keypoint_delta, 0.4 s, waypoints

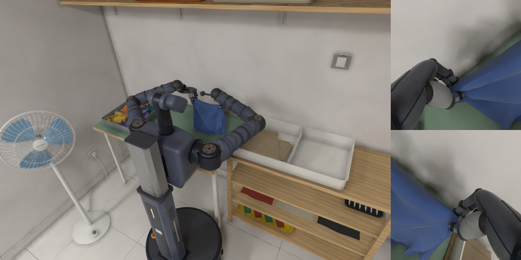R 97 895 1424, 5 99 15, 39 -16 90, 2, tips 15 36 124, 20 53 125, 4 53 125, -12 48 122, -27 50 110. L -90 897 1550, 11 99 11, -59 16 -79, 3, tips 18 -38 124, 22 -57 126, 4 -55 126, -13 -49 122, -27 -51 109. Base. Camera 1880, -6 60 80, 100 9 0

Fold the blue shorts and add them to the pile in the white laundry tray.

R502452480512496520508495511t502513495i500493498m500498499r500501500l500501500 L501451480514497521508496513t499485495i499511496m500504498r500501500l500500500 B500500500
